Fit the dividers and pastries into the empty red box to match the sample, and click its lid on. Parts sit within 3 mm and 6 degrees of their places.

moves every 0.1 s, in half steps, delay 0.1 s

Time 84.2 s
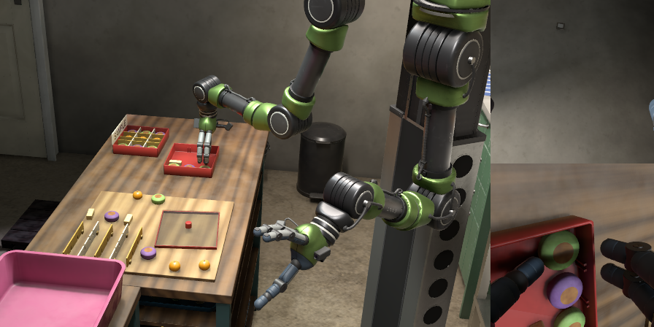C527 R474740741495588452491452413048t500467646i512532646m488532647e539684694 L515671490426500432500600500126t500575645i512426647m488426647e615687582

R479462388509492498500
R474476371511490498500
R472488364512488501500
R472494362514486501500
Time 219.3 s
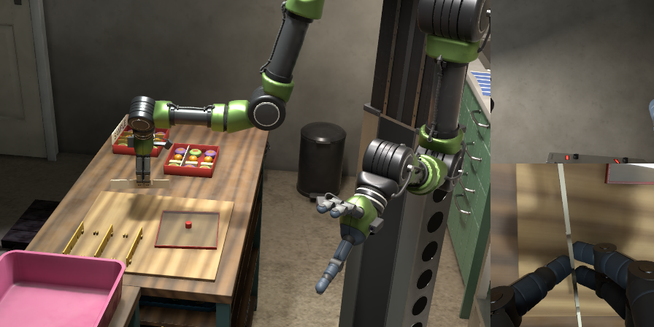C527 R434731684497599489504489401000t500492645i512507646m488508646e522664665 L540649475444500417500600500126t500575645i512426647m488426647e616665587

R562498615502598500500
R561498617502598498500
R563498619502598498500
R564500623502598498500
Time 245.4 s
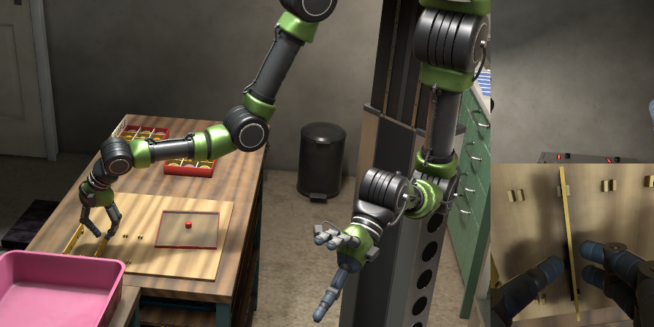C527 R414741623509600499599491489013t500484645i512515647m488515647e507674651 L540664475444500417500600500126t500575645i512426647m488426647e616680587

R502512500
R502512500
R502512500
R502510500
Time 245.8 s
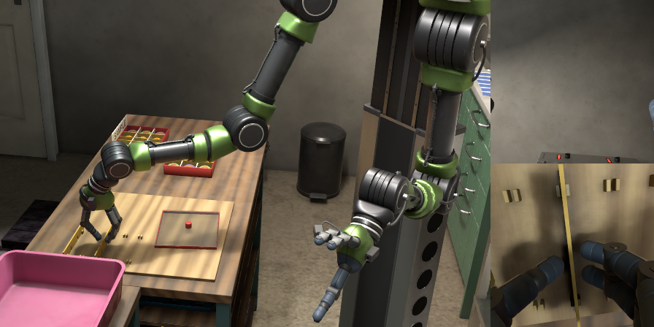C527 R414743623509600499599491489013t500484645i512515647m488515647e507673651 L540664475444500417500600500126t500575645i512426647m488426647e616680587

hold
hold
hold
Rt500503500i500496500m500496500
Rt500504500i500495500m500495500
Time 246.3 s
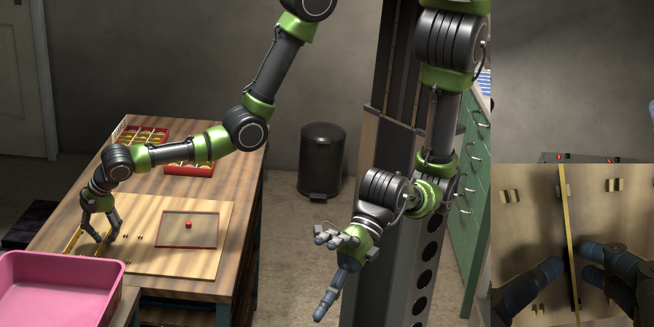C527 R414744623509600499599491489013t500484645i512515647m488515647e507673650 L540664475444500417500600500126t500575645i512426647m488426647e616680587

Ri500495500m500495500
Rt500504501i500495500m500495500
Rt500504501i500495500m500495500
Rt500504500i500495500m500495500
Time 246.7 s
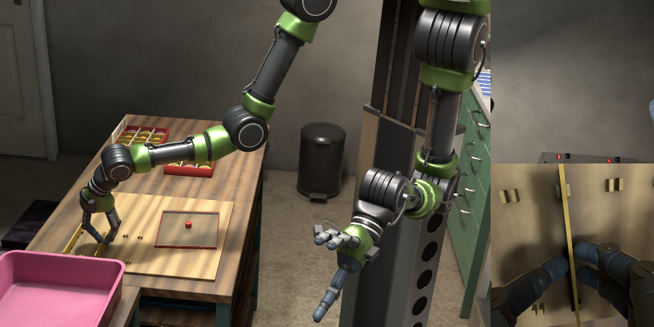C527 R414744623509600499599491489004t500488645i512510647m488510647e507673650 L540664475444500417500600500126t500575645i512426647m488426647e616680587

R502494500t500501499i500499499m500499499
R502476500t500505497i500497498m500497498
R503452505t500509496i500494497m500494497
R512434527500506500500t500511495i500492497m500492497
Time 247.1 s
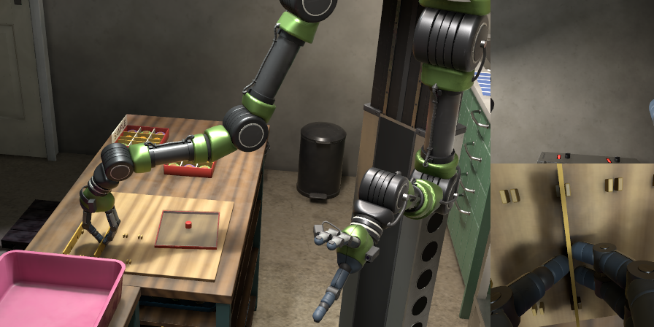C527 R414743623509600499599491489000t500490645i512507647m488508647e507673650 L540664475444500417500600500126t500575645i512426647m488426647e616680587

R523430559500514500500
R537446597498524500500
R547466624498532500500
R554484642498540500500
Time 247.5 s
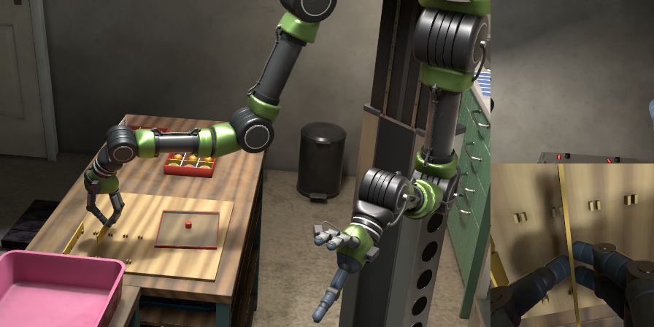C527 R417733631508600498598491483000t500492645i512507646m488507646e512676654 L540664475444500417500600500126t500575645i512426647m488426647e616680587

R555494646498546500500
R557498646500550498500
R555500646500552500500
R557500646500556500500
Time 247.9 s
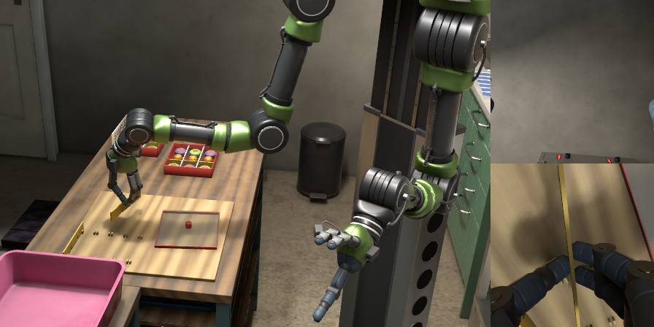C527 R425731652508600495592491462000t500492645i512507646m488507646e523679661 L540664475444499417500600500126t500575645i512426647m488426647e616680587

R556500648500558500500
R556500648500560500500
R556498648500560500500
R557500646500560500500
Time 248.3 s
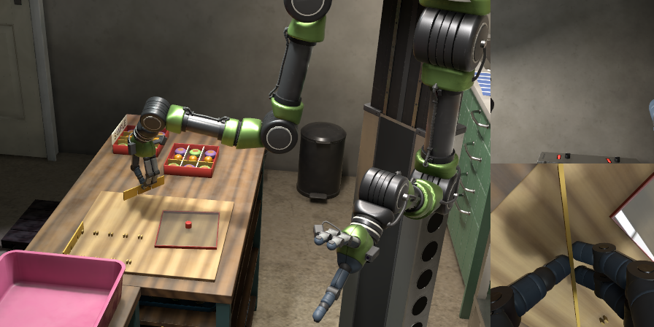C527 R436731680505599491572490431000t500492645i512507646m488507646e531681665 L540664475444500417500600500126t500575645i512426647m488426647e616680587

R557498646502560500500
R557500646502560500500
R557498646502558500500
R556498648502556502500
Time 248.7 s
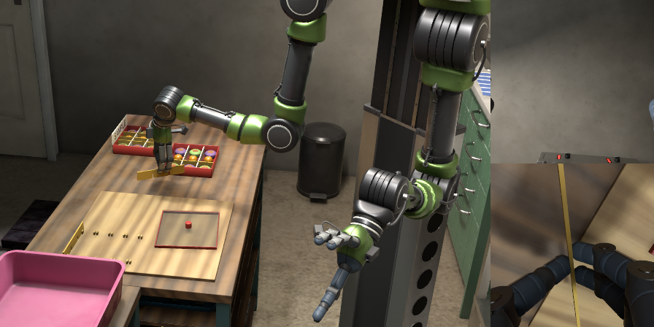C527 R445731705501599489543490410000t500492645i512507646m488507646e534681667 L540664475444500417500600500126t500575645i512426647m488426647e616680587

R554498648502552502500
R555500646502548500500
R554502642502542500500
R548504628502536500500
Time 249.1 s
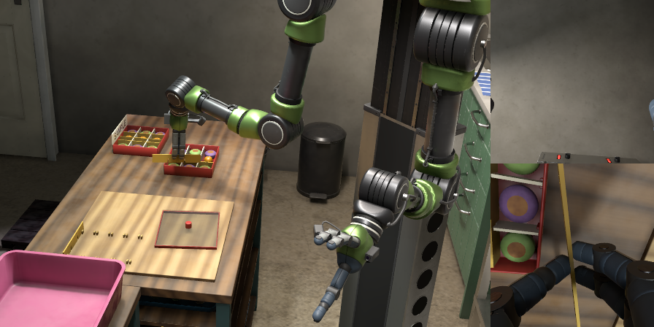C527 R455731730496599489513490401000t500492645i512507646m488507646e531680671 L540664475444500417500600500126t500575645i512426647m488426647e616680587

R542508610502528500500
R532514585502520500500
R524518563502514500500
R514514536
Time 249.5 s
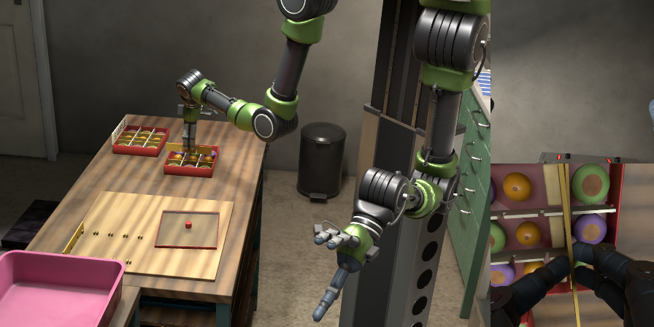C527 R462732750494599490495490401000t500492645i512507646m488507646e527679678 L540664475444499417500600500126t500575645i512426647m488426647e616680587

hold
hold
R502500500
hold
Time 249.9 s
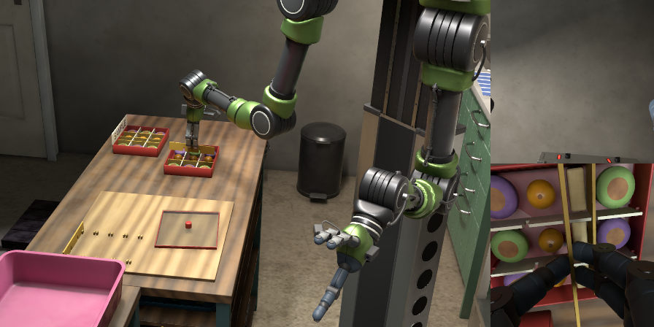C527 R464734754494599491491490401000t500492645i512507646m488507646e526679680 L540664475444499417500600500126t500575645i512426647m488426647e616680587

hold
R502500498500502500500
R502504498498502500500
R502510498
R500512498498500500500
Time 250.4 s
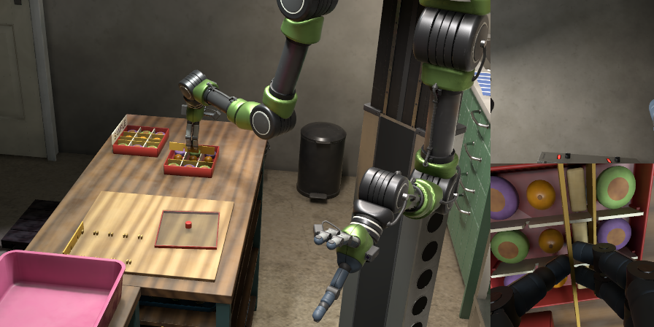C527 R464735754494599491491490401000t500492645i512507646m488507646e526678680 L540664475444499417500600500126t500575645i512426647m488426647e616680587

R502514498t500508496i500492496m500492496
R502512498
R506510499
R506508499
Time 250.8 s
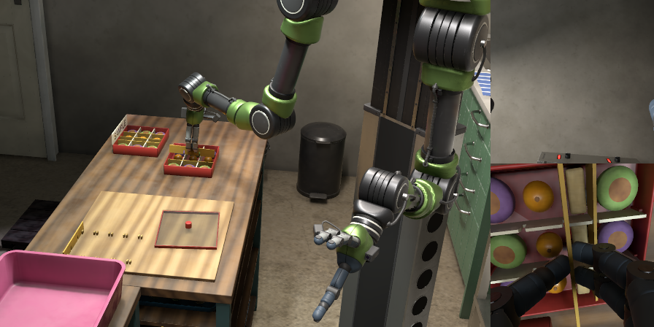C527 R464737754494599490491490401000t500491645i512506646m488507646e526678681 L540664475444499417500600500126t500575645i512426647m488426647e616680587

R506508499
R502510498498500498500
R500512500499500496500
R498512500499500494500
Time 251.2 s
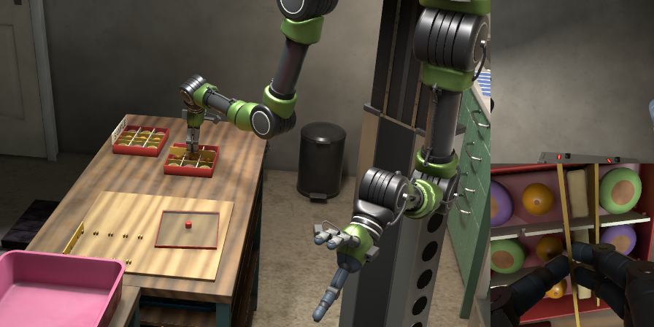C527 R464739754494599490491489401000t500491645i512506646m488506646e526678680 L540664475444499417500600500126t500575645i512426647m488426647e616680587

R498512500500500492500
R500512500
R500512500
R502510500500500498500
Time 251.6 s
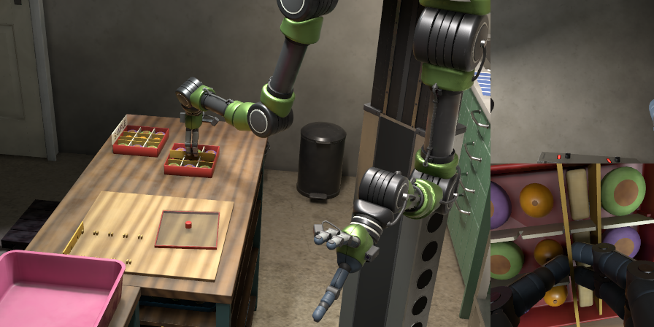C527 R464742754499599489490489401000t500491645i512506646m488506646e524678682 L540664475444499417500600500126t500575645i512426647m488426647e616680587

R502506500
hold
hold
hold
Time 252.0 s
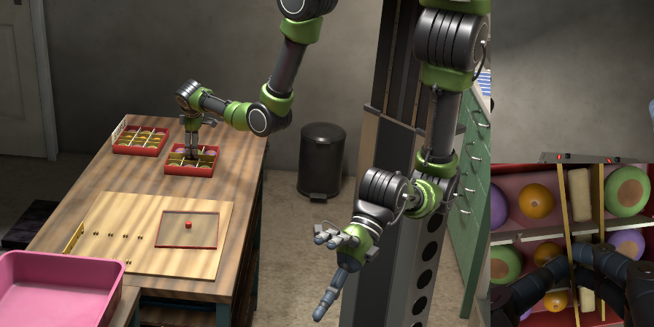C527 R464743754500599490490490401000t500491645i512506646m488506646e524678682 L540664475444499417500600500126t500575645i512426647m488426647e616680587

Rt500506498i500495498m500495498
Rt500501500i500499500m500499500
Rt500499500i500501500m500501500
Rt500498500i500502500m500502500
Rt500497499i500503499m500503499
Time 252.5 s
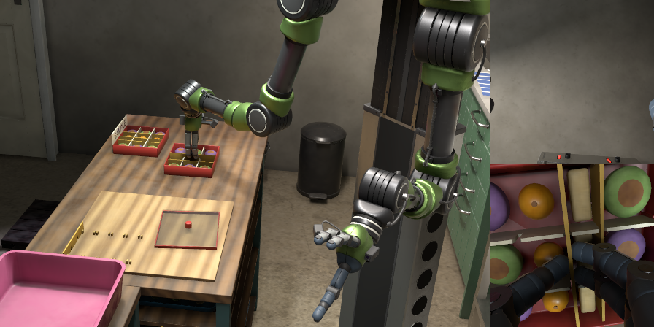C527 R464743754500599490490490401000t500490645i512507646m488507646e524678682 L540664475444499417500600500126t500575645i512426647m488426647e616680587

Rt500497500i500504500m500504500
Ri500504500m500504500
Ri500504500m500504500
Rt500499500i500503500m500503500
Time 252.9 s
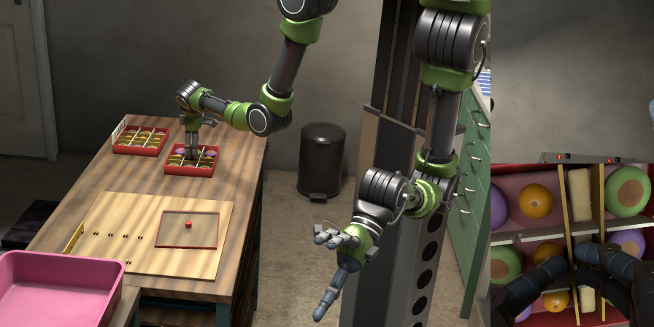C527 R464743754500599490490490401007t500487645i512511646m488511646e524678682 L540664475444499417500600500126t500575645i512426647m488426647e616680587

Rt500499500
Ri500501501
hold
Rt500499500
hold
Rt500498501i500501500m500501501
R500482498
R499458494500498500500t500499500
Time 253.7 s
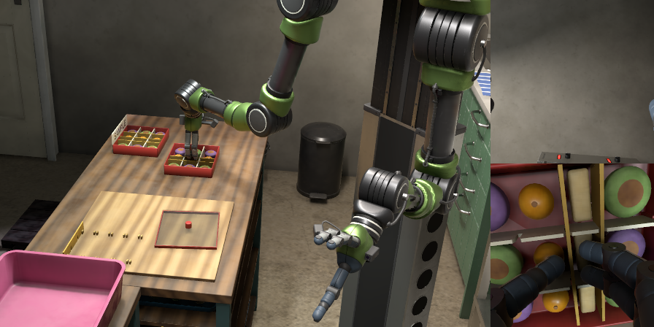C527 R464743754500599490490490401012t500485645i512514647m488514646e524678682 L540664475444499417500600500126t500575645i512426647m488426647e616680587

R485448466500492500500
R465450430500484500500
R445466393500474500500
R433478374500466500500
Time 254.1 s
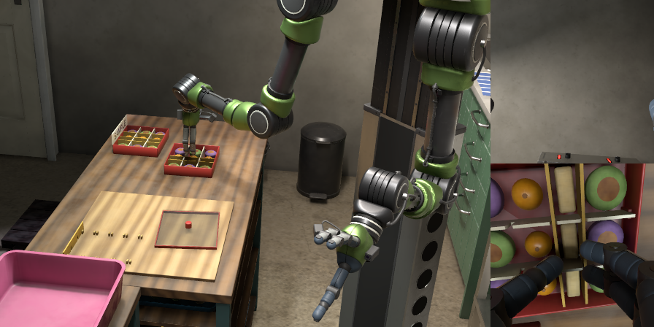C527 R462737751500599490493490401014t500484645i512515647m488515647e525678680 L540664475444499417500600500126t500575645i512426647m488426647e616680587

R429490363500460500500
R428496360498456502500
R428498358498452502500
R426498360498448502500
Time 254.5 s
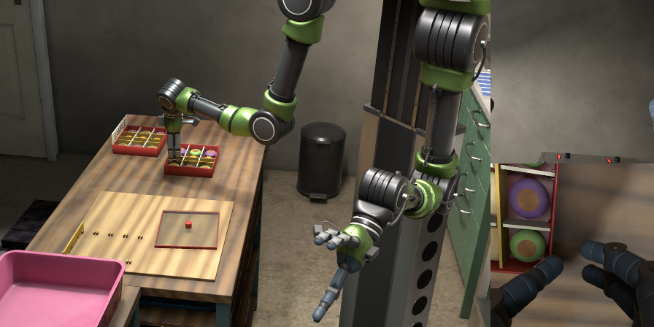C527 R449734727503600491516491402014t500484645i512515647m488515647e526679673 L540664475444500417500600500126t500575645i512426647m488426647e616680587

R426498358498444502500
R426500358498442502500
R426498360500442502500
R426498360500442502500
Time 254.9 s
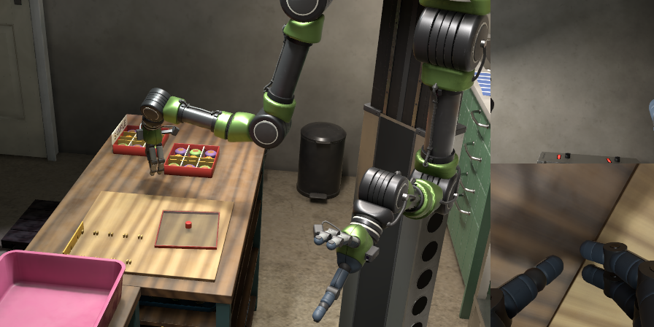C527 R436734703505600492546490412014t500484645i512515647m488515647e524679669 L540664475444500417500600500126t500575645i512426647m488426647e616680587

R426498360498442502500
R428498358498442502500
R426498358498442502500
R426498360500444502500
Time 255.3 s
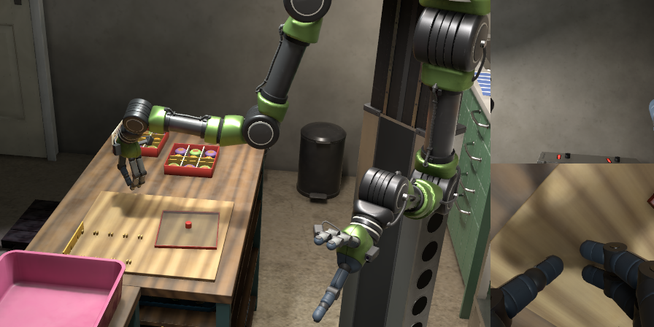C527 R422734679508600494573490433014t500484645i512515647m488515647e517678665 L540664475444500417500600500126t500575645i512426647m488426647e616680587

R426498360498446502500
R426498360498448502500
R428498360498452502500
R429500363498456502500
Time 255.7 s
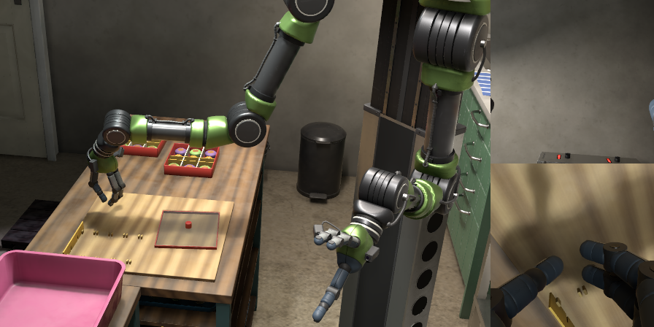C527 R411734658509600496589490456014t500484645i512515647m488515647e506674659 L540664475444500417500600500126t500575645i512426647m488426647e616680587

R435506374498464502500
R442512388498470502500
R456520414500478502500
R469526439500484502500
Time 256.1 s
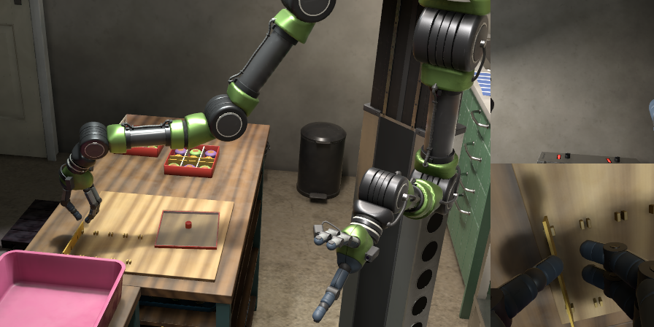C527 R397735633510599499598490482014t500484645i512515647m488515647e492666651 L540664475444500417500600500126t500575645i512426647m488426647e616680587

R483524465
R493514484498496502500
hold
hold
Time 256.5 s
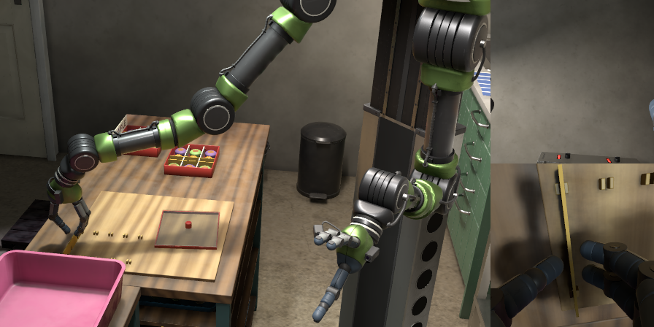C527 R393739625510600499599490489014t500484645i512515647m488515647e485660647 L540664475444500417500600500126t500575645i512426647m488426647e616680587

hold
hold
hold
R502500500
R502506500
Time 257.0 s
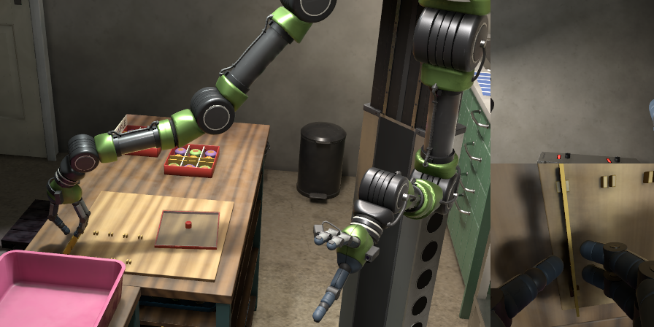C527 R393740625509600499599490489014t500484645i512515647m488515647e485660647 L540664475444500417500600500126t500575645i512426647m488426647e616680587

R502510498
R502510498
R502510498
R502512500
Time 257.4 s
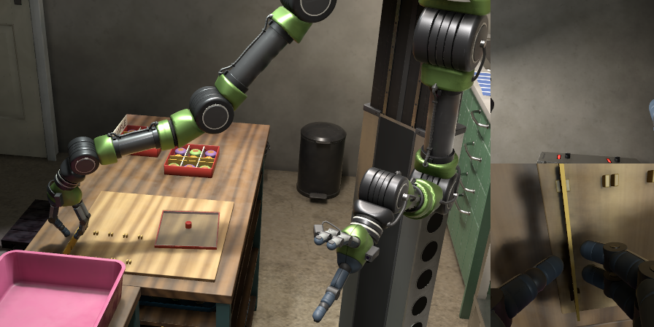C527 R393741625510600499599490489014t500484645i512515647m488515647e485659647 L540664475444500417500600500126t500575645i512426647m488426647e616680587

R502512500
R504512501
R502508500
hold
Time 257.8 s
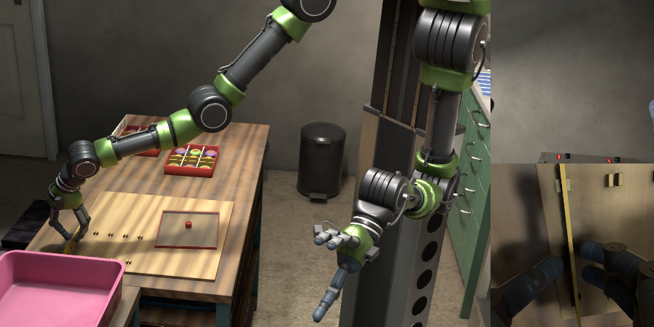C527 R393744624510600499599490489014t500484645i512515647m488515647e484659646 L540664475444500417500600500126t500575645i512426647m488426647e616680587

hold
hold
Rt500504501i500495500m500495500
Rt500504501m500494500
Rt500505500i500494500m500494500
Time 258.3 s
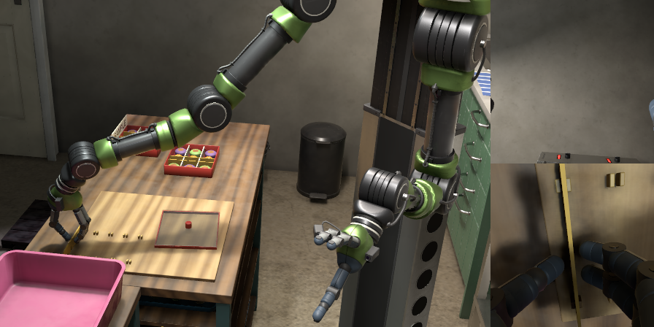C527 R393744624510600499599490489011t500485646i512513647m488513647e483658646 L540664475444500417500600500126t500575645i512426647m488426647e616680587

Rt500506499i500494499m500494499
Rt500506500i500494500m500494500
Rt500506500i500495500m500495500
Rt500503499i500498499m500497499
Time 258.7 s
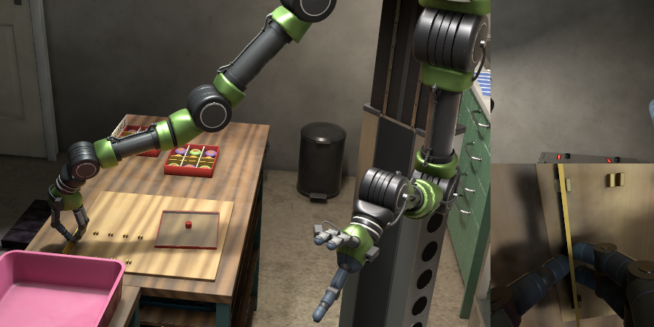C527 R393744624509600499599490489000t500491646i512508647m488508648e483658646 L540664475444500417500600500126t500575645i512426647m488426647e616680587

Rt500506496i500495497m500494497
Rt500510494i500492496m500491495
Ri500492496
R502494500t500511495i500491496m500491496
